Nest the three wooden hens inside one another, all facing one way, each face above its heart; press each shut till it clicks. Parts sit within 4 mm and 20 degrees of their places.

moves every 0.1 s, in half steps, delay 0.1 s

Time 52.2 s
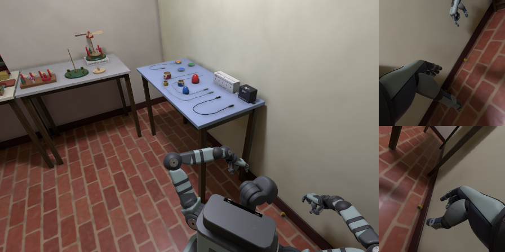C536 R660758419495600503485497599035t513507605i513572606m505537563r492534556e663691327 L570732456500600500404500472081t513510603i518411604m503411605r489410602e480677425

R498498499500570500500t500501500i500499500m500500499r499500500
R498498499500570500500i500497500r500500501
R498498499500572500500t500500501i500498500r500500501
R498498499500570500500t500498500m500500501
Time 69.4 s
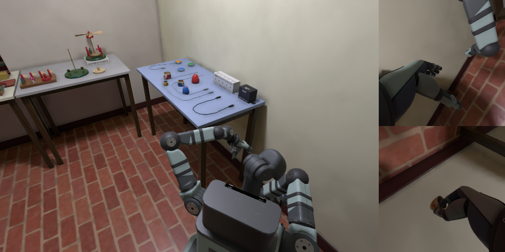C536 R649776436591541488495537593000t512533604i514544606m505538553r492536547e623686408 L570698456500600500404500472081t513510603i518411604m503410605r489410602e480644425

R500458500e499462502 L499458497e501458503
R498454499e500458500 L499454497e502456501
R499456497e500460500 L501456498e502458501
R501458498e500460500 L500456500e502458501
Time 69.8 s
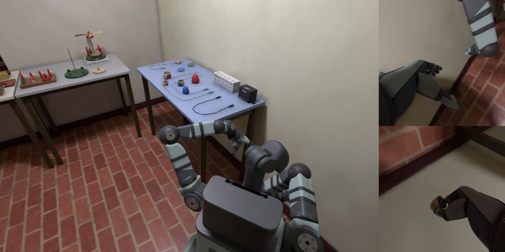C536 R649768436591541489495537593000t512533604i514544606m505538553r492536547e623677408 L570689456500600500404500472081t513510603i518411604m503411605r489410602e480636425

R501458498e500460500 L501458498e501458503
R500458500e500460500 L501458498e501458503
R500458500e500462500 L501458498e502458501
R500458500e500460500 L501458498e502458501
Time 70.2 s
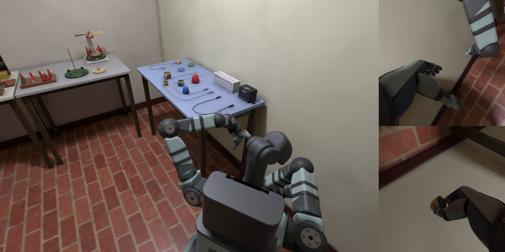C536 R649759436590541488495537593000t512533604i514544606m505538553r492536547e623669408 L570680456500600500404500472081t513510603i518411604m503411605r489410602e480627425

R501454498e500458500 L499454497e502458501
R501454498e500458500 L499456497e502458501
R501456498e502460501 L501456498e502458501
R498460499e502464501 L501460498e503458502
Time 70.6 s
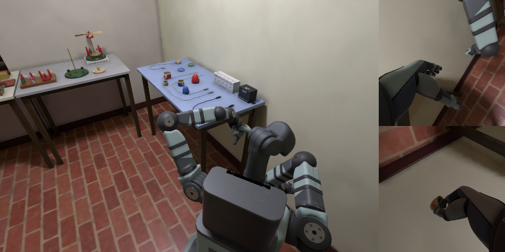C536 R649750436591541489495537593000t512533604i514544606m505538553r492536547e623659408 L570671456500600500404500472081t513510603i518411604m503410605r489410602e480618425

R498458499e500460500 L501456498e502458501
R501458498e500460500 L499458497e502458501
R501456498e500458500 L499456497e502458501
R501456498e500458500 L501456498e501458503
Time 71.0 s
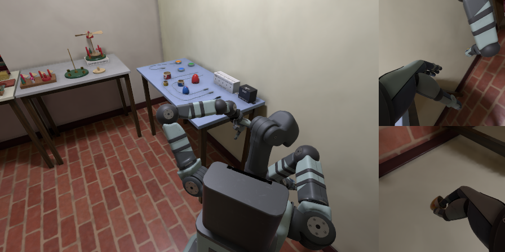C536 R649741436590541489495537593000t512533604i514544606m505538553r492536547e623651408 L570663456500600500404500471081t513510603i518411604m503411605r489410602e480609425

R498456499e500458500 L501454498e501458503
R498458499e500460500 L501456498e502458501
R501458498e500462500 L499458497e502458501
R501458498e500460500 L499458497e502458501
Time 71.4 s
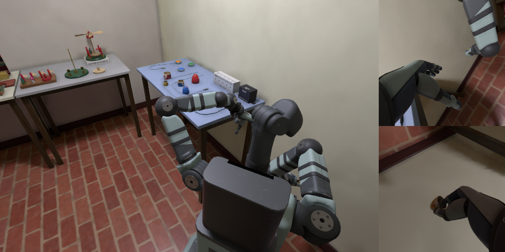C536 R648732436590541488495537593000t512533604i514544606m505538553r492536547e623642408 L570654456500600500404500472081t513510603i518411604m503410605r489410602e480600425

R501456498e500460500 L501456498e502458501
R498458499e500460500 L501458498e503460502
R501460498e502464501 L501460498e502460504
R501458498e502460501 L499458497e501458503
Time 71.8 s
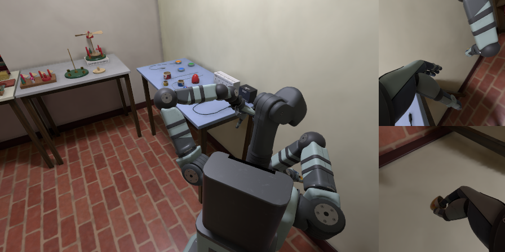C536 R649724436590541488495537593000t512533604i514544606m505538553r492536547e623633408 L570645456500600500404500471081t513510603i518411604m503411605r489410602e480592425

R501456498e500458500 L499456497e502456501
R499458497e499462502 L499458497e502458501
R499466497e501468503 L501466498e502460504
R500472500e501474503 L501472498e503466507
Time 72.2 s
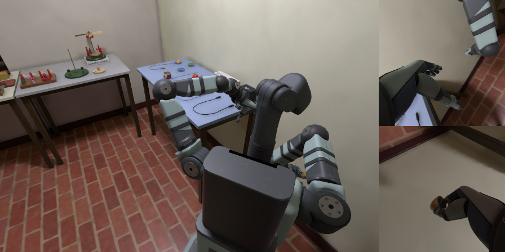C536 R649715436590541488495537593000t512533604i514544606m505538553r492536547e623625408 L570637456500600500404500472081t513510603i518411604m503411605r489410602e480583425

R500480500e499480502 L501480498e501474506
R499488497 L499488497e502486504
L499492497
R501496498
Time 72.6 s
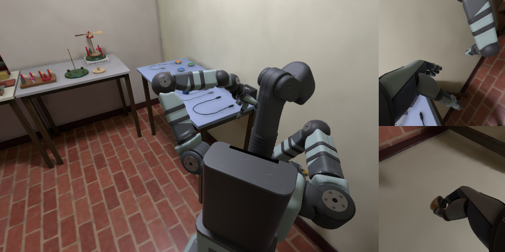C536 R648711436590541489495537593000t512533604i514544606m505538553r492536547e623620409 L570632456500600500404500471081t513510603i518411604m503410605r489410602e480577426

hold
R501496498
hold
hold
R501492498 L502492497
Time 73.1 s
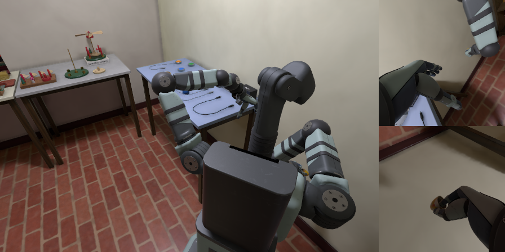C536 R649711436590541488495537593000t512533604i514544606m505538553r492536547e623620409 L570632456500600500404500471081t513510603i518411604m503410605r489410602e480577425

R501482498e503486499 L502482497e503484502
R499470497e502472501 L501470498e503470502
R499458497e500462500 L499458497e502460501
R499450497e501454498 L499450497e503458499
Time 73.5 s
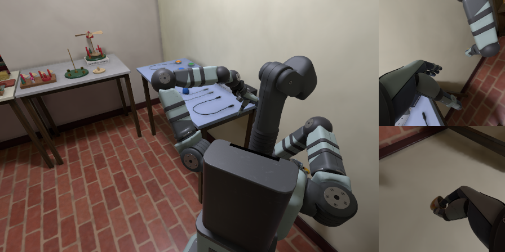C536 R649706436590541488495537593000t512533604i514544606m505538553r492536547e623617409 L570628456500600500404500471081t513510603i518411604m503410605r489410602e480574425

R501448498e501450498 L501446498e503456499
R500454500e500456500 L501454498e503458499
R500456500e500460500 L501456498e502458501
R500456500e502460501 L499456497e502458501
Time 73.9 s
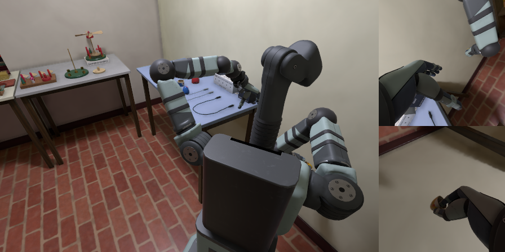C536 R649696436590541488495537593000t512533604i514544606m505538553r492536547e623607408 L570618456500600500404500471081t513510603i518411604m503411605r489410602e480565425

R501456498e502460501 L501456496e502458501
R499458497e500462500 L501458496e503458502
R499458497e500462500 L501458498e503458502
R499458497e500460500 L501456498e503458502
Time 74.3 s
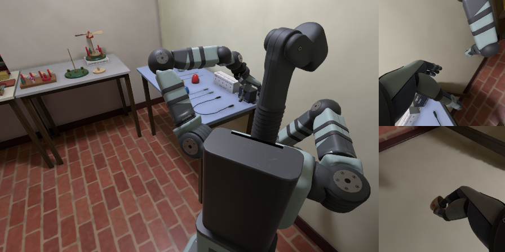C536 R649687436590541488495537593000t512533604i514544606m505538553r492536547e624598408 L570609456500600500404500471081t513510603i518411604m503411605r489410602e480556425

R501458498e500460500 L501458498e503458502
R501458498e500460500 L499458497e502458504
R501454498e500458500 L499456497e501456503
R499456497e500458500 L501456496e503456502
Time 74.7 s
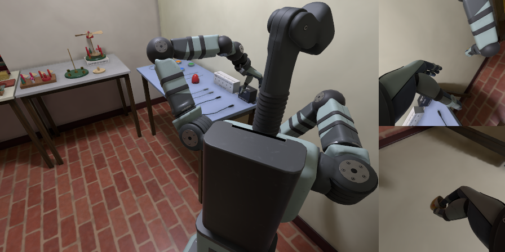C536 R649678436590541488495537593000t512533604i514544606m505538553r492536547e623589408 L570600456500600500404500472081t513510603i518411604m503411605r489410602e480547425

R499456497e500460500 L502456497e503456502
R501460498e500464500 L501460498e502458504
R501470498e501472503 L501468498e503462507
R501482498e501484503 L499482497e501474506
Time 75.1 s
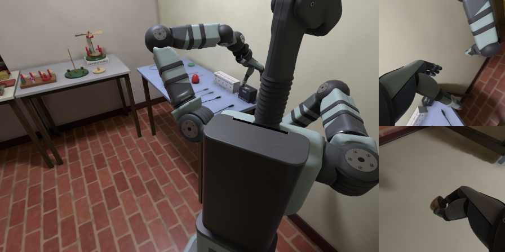C536 R649670436591541488495537593000t512533604i514544606m505538553r492536547e623580408 L570591456500600500404500471081t513510603i518411604m503410605r489410602e480538425

hold
hold
Rt502508498
hold
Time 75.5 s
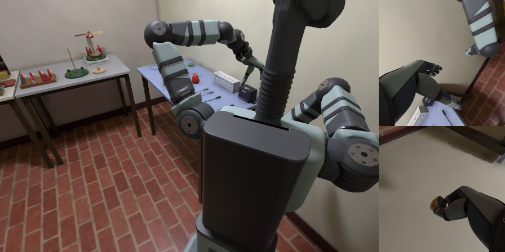C536 R649669437590541489495537593000t512533604i514544606m505538553r492536547e623578409 L570590456500600500404500472081t513510603i518411604m503410605r489410602e480535425

hold
B499502499
B496508495
B491518488
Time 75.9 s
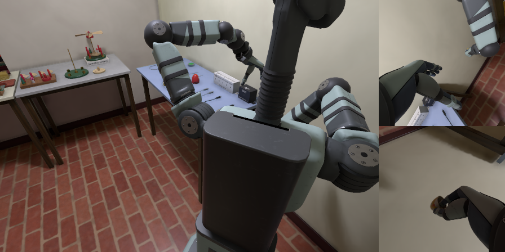C536 R648669436590541488495537593000t513533604i514544606m505538553r492536547e623578409 L570590456500600500404500472081t513510603i518411604m503410605r489410602e480535425

B487529481
B482539475
B479547469
B475554464
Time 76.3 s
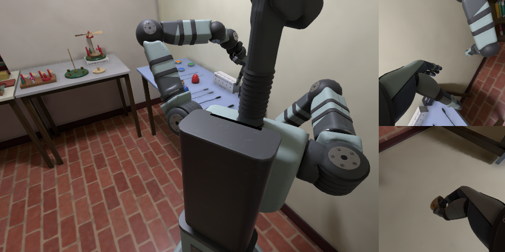C536 R639669431590541483501536593000t513533604i514545606m505538553r492536547e614578406 L562590456500600500403500477081t513510603i518411604m503411605r489410602e472535429

B474557462
B472561460
B473562459
B473562459
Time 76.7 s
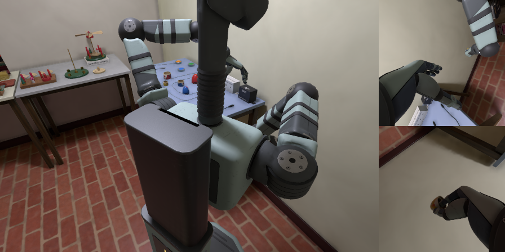C536 R621668423587541473512536592000t513533604i514545606m505538553r492536547e594578400 L547590456500600500401500489081t513510603i518411604m503411605r489410602e455535440

B473561460
B475555464
B477550468
B481542472
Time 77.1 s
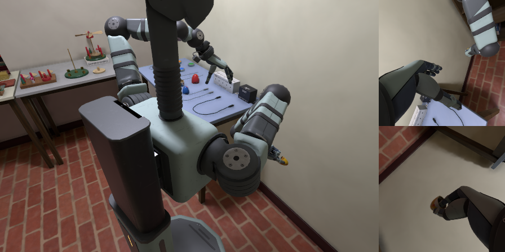C536 R602668417584541463522537590000t513533604i514545606m505538553r492536547e572578397 L532590458500600500400500500081t513510603i518411604m503411605r489410602e439535453

B485533478
B489523484
B494513491
hold
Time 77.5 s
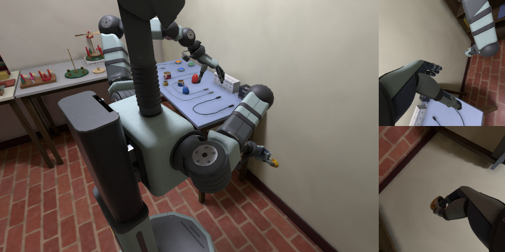C536 R592668415581541458527537589000t513533604i514545606m505538553r492536547e560578397 L525590460500600500400500506081t513510603i518411604m503411605r489410602e431535461

hold
hold
hold
hold
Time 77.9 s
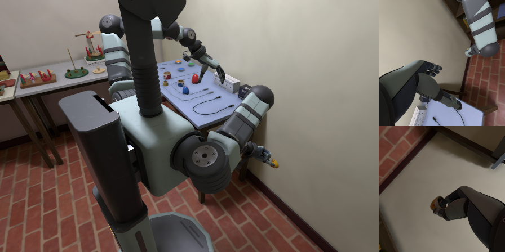C536 R592669414581541458527537589000t513533604i514545606m505538553r492536547e559578397 L525590460500600500400500506081t513510603i518411604m503410605r489410602e430535462

L497498498
hold
hold
R500494500500504507500e497484498 Lt500499500i500501500m500501500r500501500
